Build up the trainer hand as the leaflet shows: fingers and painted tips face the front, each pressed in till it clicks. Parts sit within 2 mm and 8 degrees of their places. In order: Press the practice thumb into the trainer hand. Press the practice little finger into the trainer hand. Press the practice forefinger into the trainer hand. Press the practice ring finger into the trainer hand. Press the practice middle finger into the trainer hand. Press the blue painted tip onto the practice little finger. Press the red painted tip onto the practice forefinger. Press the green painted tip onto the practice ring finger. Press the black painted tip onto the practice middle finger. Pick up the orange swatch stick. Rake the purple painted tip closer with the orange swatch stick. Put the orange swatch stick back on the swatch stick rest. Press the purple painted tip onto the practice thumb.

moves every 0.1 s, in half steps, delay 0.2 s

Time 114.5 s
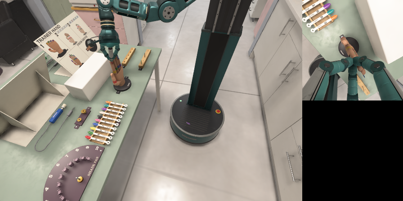C552 R442615411479598506478489597000t500493652i507504653m494504652e514571433

Rt501510495i485489489m512495493
R500500500t500502499i496497498m503499499
Rt500499500i501500500m499500500
Rt500498500i501501500m499501500
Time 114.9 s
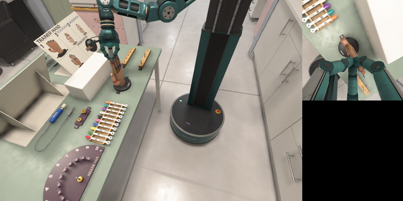C552 R442615411479598506478489597000t500493652i507504653m494504652e514571433

Rt500498500i501501500m498501500
Rt500498499i502501499m498501499
R500498500t500493500i506504499m493504500
R502486502t500492500m493504500
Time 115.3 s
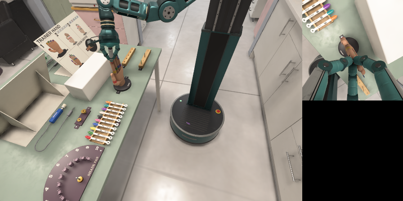C552 R442615411478597506478489597003t500491652i509505654m492505652e514571433

R504476506t500494501m495503501
R511476516500502500500i502501500
R521486531500504500500
R534502551500506500500
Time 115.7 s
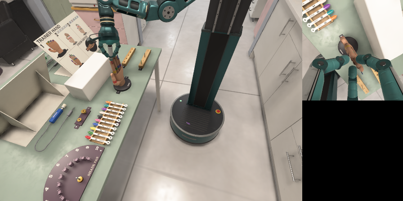C552 R443611412478597506478489597018t500483653i515509653m486508652e514572433

R543518568500506498500
R549536576
R547550578500502496500
R543562574498502494500
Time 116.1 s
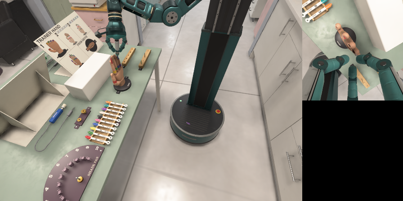C552 R451615426479597507482489598018t500483653i515509653m485508652e522582441

R539568572498500492500
R537572570498498492500
R537574568498498492500
R537574566498498492500
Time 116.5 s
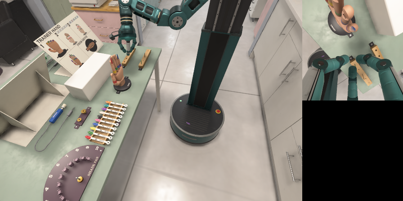C552 R460627440483598505482491598018t500483653i515509653m485508652e528588447

R537574564498496492500
R538572562498496494500
R532570555500496494500
R522564541500496496500
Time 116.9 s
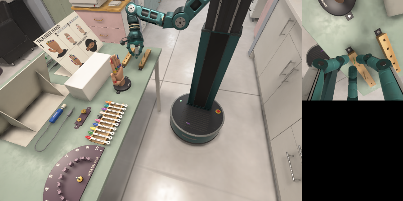C552 R468644454489599503479495598018t500483653i515509653m485508652e534592454

R515552525500498498500
R508538510500500498500
R504524502
R500512500
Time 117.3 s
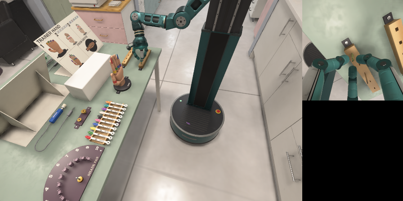C552 R473657462491600502477496597018t500483653i515509653m485508652e537593458

hold
R500498500
hold
hold
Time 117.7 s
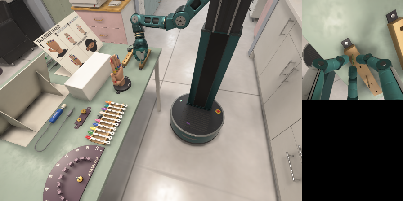C552 R473659462492600502477496597018t500483653i515509653m485508652e536593458

hold
Rt500506500i495497500m504498500
hold
Rt500506500m504497500
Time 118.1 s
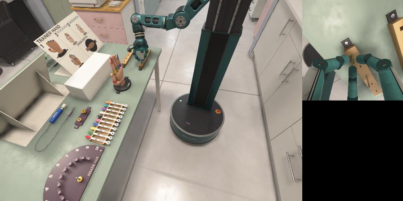C552 R473659462492600502477496597018t500483653i515509653m486508652e536593458

Rt500506500i495497500m505497500
Rt500506500i495497500m505497500
Rt500506500i495497500m505497500
R500492500t500501499i499499499m505497499
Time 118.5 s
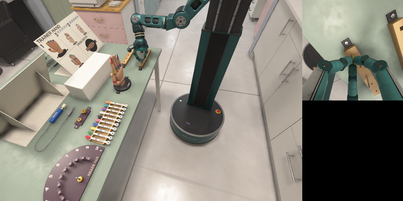C552 R473659462492600502477496597002t500492653i509505653m491505653e536593458

R500480500t500506496i491495494m508495495
R494464492500502500500t500512492i484491488m515491489
R487446477500504500500t500515491i481489487m517490487
R480434461500506500500t500511494i485491490m513492491
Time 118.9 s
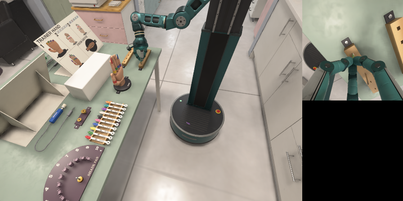C552 R473656462492600502477496597000t500493652i508504653m493504653e537593458

R472430449500508500500
R466428441500508498500t500511494i484491490m513492491
R463430436498508498500
R463432434498508498500
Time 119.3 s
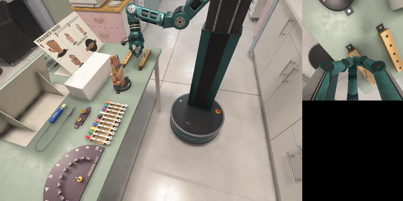C552 R467640451492600503483495598000t500494652i507504652m494504652e532591453

R463432434i484490489m514492490
R463432434
R465432435
R462432438498498500500
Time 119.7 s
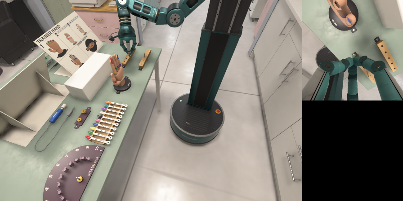C552 R459626439493600503486496599000t500494652i507504652m494504652e526586449

R462434444498494500500
R462444454500490502500t500512494i483490489m515492490
R461458464500488502500i483489488
R467474477500490502500t500512493m516492489
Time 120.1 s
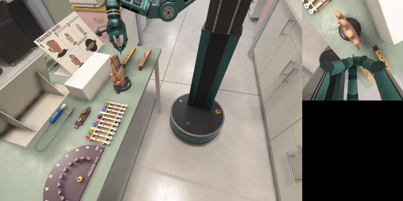C552 R451612426493600502483497599000t500494652i507504652m494504652e516575443

R475486485500494502500i482489487m516491489
R482494493500496502500t500513493i481489487
hold
Rt500513492i481488486m517491488
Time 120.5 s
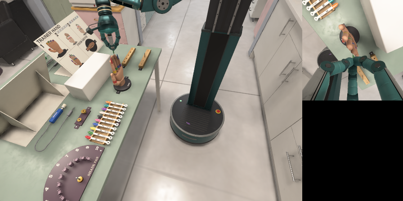C552 R444607421492600502477496597000t500495652i507504652m494504652e509563439

Ri480488486m518491488
Rt500514492i480488486
R506500500500502500500i479487485m519490487
R514500499500506500500
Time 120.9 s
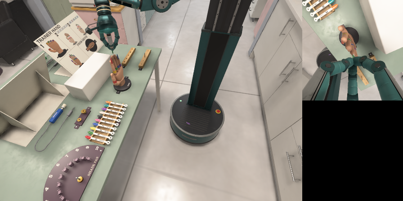C552 R444607421492600502476496597000t500495652i507504652m494503652e509563439

R516504499500508500500
R508510500
R502514500i480487485m519491487
R498518500
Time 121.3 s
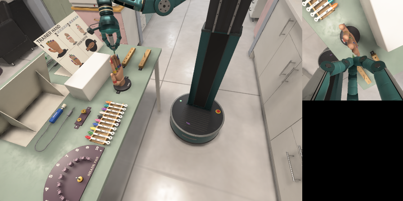C552 R446608421492600502480496598000t500495652i507504652m494503652e511567439

R498518500t501514492i480487485m519491487
R498514502t501514492i480487485m519491487
R500510502t501514492i480487485m519491487
R500508500t501514492i480487485m519491487
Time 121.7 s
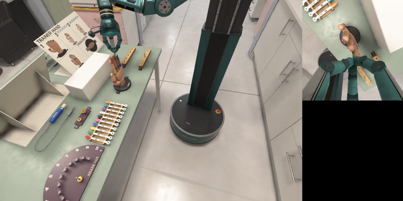C552 R446611421492600502480496598000t500495652i507504652m494503652e511568439

R500508500t501514492i480487485m519491487
R500506500t501514492i480487485m519491487
R500506500502500502500t501514492i480487485m519491487
R498508500502500506500t501514492i480487485m519491487
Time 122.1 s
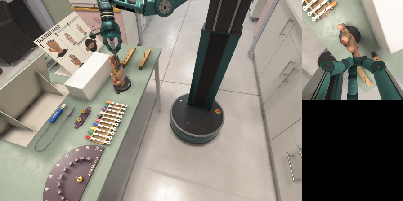C552 R446613421492600502480496598000t500495652i507504652m494503652e511568439

R496510500504500512500t501514492i480487485m519491487
R498514502505500514500t501514492i480487485m519491487
R500516502504500512500t501514492i480487485m519492487
R500518500504500510500t501514492i480487485m519492487
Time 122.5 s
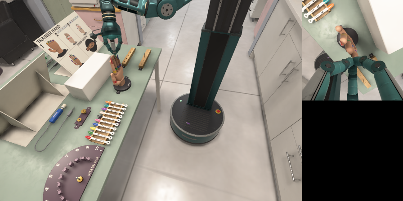C552 R445614421485599504481493598000t500495652i507504652m494503652e513571439

R498518500504500508500t501514492i480487485m519492487
Rt501514492i479487485m519492487
Rt501514492i479487485m519492488
Rt501514492i479487485m519492488
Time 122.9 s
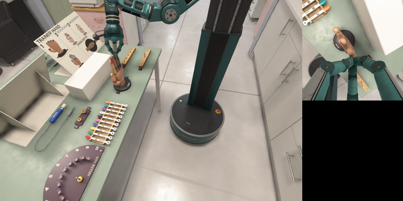C552 R445615421478597507481489598000t500495652i507504652m494503651e517576438

Rt501514492i479487485m519492488
R498508500t501513492i479487485m519492488
R498502500t501514492i479487485m519492488
R498498500t501514492i479487485m519492488
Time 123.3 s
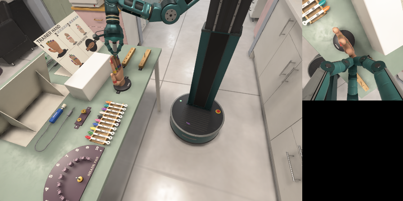C552 R445615421478597507481489598000t500495652i507504652m494503652e517576438

R498496500t501514492i479486484m519492488
R498494502t501513492i478486484m519492488
Rt501513492i478486483m519493487
Rt501513492i478486483m519493487
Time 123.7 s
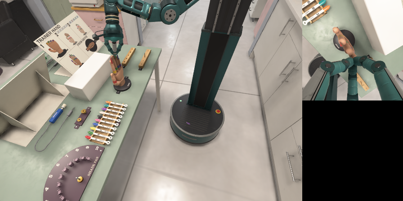C552 R445615421479597507481489598000t500495652i507504653m494503652e517576438

R500496500t501513492i478486483m519493487
Rt501513492i479486484m519493488
Rt501507497i489493493m510496495
R500498500t500501500i499500500m501500500
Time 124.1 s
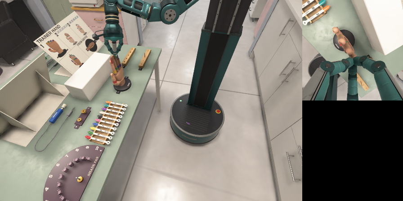C552 R445615421479597507481489598000t500495652i507504653m494503652e517576438

R500500500t500499500i501500500m499500500
Rt500498499i501501499m499501499
Rt500498499i501501499m498501499
Rt500497499i502501499m498501499
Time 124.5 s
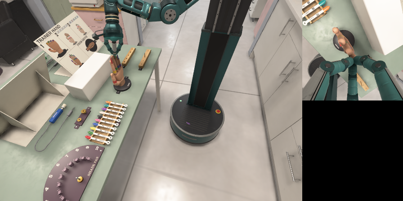C552 R445614421478597507481489598001t500493652i509505654m493504652e517576438

R500494500t500492500i506503499m493504500
R502484500t500492501i505503500
R506478508m495503501
R511478518500502500500
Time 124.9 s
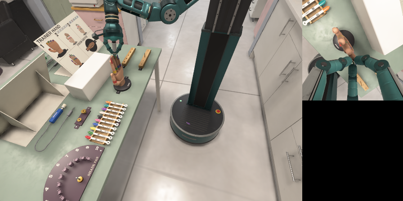C552 R445613421478597507481489598013t500486652i513508652m488507651e517576438

R521490535500506498500
R530508553500508498500
R537528568500508500500
R539542576500510500500
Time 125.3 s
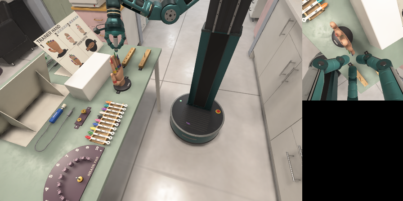C552 R448611427479597507484489598017t500484652i515509652m485508652e518577440

R539554578500510500500
R537560576500508500500
R535564573500508498500
R533564573500506498500
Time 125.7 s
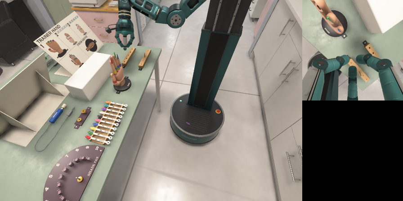C552 R457621444479597508491490599017t500484652i515509652m485508652e526587448

R535564573498502498500
R535564573498500496500
R539562572498498494500
R543560572498494492500
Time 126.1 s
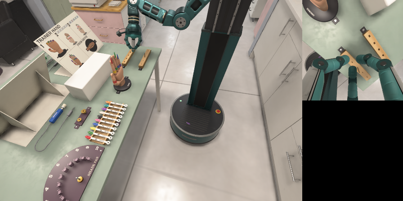C552 R465635460481598508494491599017t500484652i515509652m485508652e535593455

R543558568498488492500
R540556562498484490500
R532552549498484490500
R523546535498486492500
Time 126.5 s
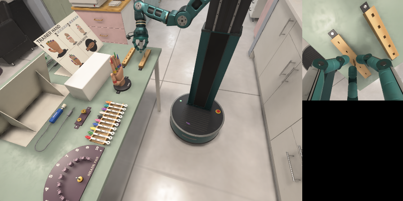C552 R475650477487599504485494599017t500484652i515509652m485508652e540594463

R513538521498488494500
R506528508500494496500
R502518500
R500506498
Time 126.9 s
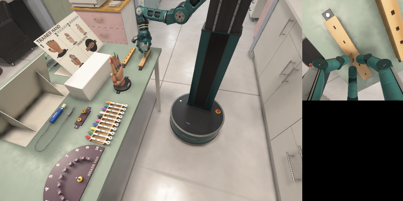C552 R479658482491600502477496597017t500484652i515509652m485508652e538591467

R500500500
hold
hold
hold
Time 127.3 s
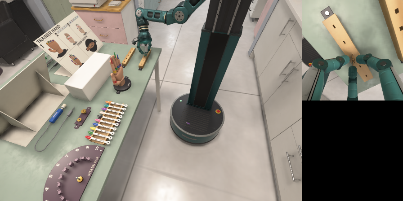C552 R479659482492600502477496597017t500484652i515509652m485508652e537591467

hold
hold
hold
hold
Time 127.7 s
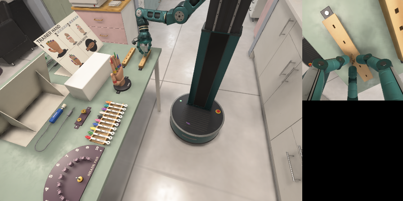C552 R479659482492600502477496597017t500484652i515509652m485508652e537591467

hold
hold
Rt500503500i498499500m502499500
Rt500505500i496498500m504498500
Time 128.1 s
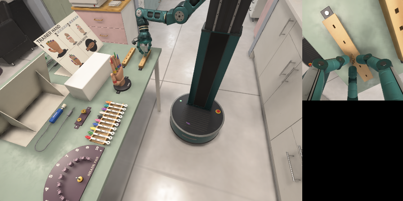C552 R479659482492600502477496597017t500484652i515509652m485508652e537591467

Ri496497500
Rt500505500i495497500m504498500
Rt500505500i495497500m504498500
Rt500505500i495497500m504498500
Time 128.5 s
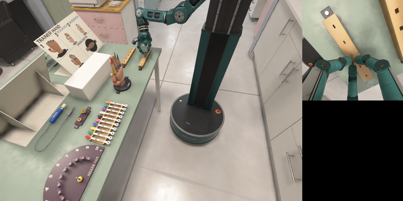C552 R479659482492600502477496597008t500489652i511506653m489506652e537591467

Rt500505500i495497500m504498500
Rt500500499i499500500m505497500
Rt500504498i495497497m504497498
Rt500510494i487492491m512493492
